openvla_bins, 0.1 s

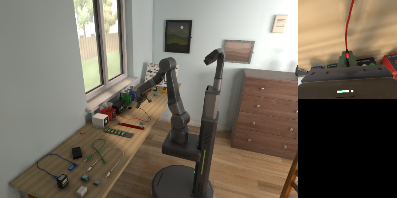R -105 74 1869, -36 74 57, -52 34 -78, 10. Base. Camera 870, 1 -92 -40

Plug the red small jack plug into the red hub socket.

133 118 113 129 127 125 0 128 128 128
